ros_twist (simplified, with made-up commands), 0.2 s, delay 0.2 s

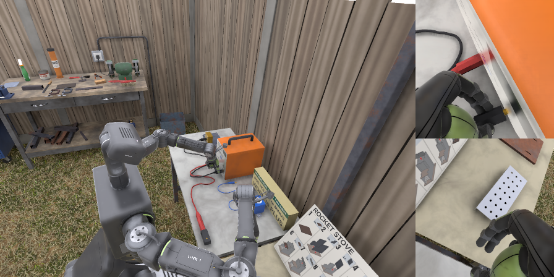R 449 -261 193, 17 35 -92, -21 -90 -38, 27, tips 14 25 124, 24 68 126, 6 67 125, -10 40 66, -22 39 59. L 606 249 58, 25 -40 -88, -17 -91 37, 14, tips 11 -34 123, 22 -63 125, 6 -64 125, -10 -43 56, -22 -42 51. Base. Camera 14 -667 1047, 40 72 -56, 88 -47 3

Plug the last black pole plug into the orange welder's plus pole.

right_twist: {linear: {x: -0.002, y: -0.001, z: 0.001}, angular: {x: 0.00, y: -0.01, z: 0.00}}
right_gripper: {position: 0.027}
right_thumb: {thumb_x: 0.000, thumb_y: 0.000, thumb_z: 0.000}
right_index: {index_x: 0.000, index_y: 0.000, index_z: 0.000}
right_middle: {middle_x: 0.000, middle_y: 0.000, middle_z: 0.000}
right_ring: {ring_x: 0.000, ring_y: 0.000, ring_z: 0.000}
right_little: {little_x: 0.000, little_y: 0.000, little_z: 0.000}
left_twist: {linear: {x: -0.002, y: -0.004, z: 0.005}, angular: {x: 0.00, y: 0.00, z: 0.00}}
left_gripper: {position: 0.000}
left_thumb: {thumb_x: 0.000, thumb_y: -0.015, thumb_z: -0.015}
left_index: {index_x: 0.000, index_y: 0.005, index_z: -0.005}
left_middle: {middle_x: 0.000, middle_y: 0.005, middle_z: -0.010}
left_ring: {ring_x: 0.000, ring_y: 0.000, ring_z: 0.000}
left_little: {little_x: 0.000, little_y: 0.000, little_z: 0.000}
cmd_vel: {linear: {x: 0.001, y: 0.000}, angular: {z: 0.00}}
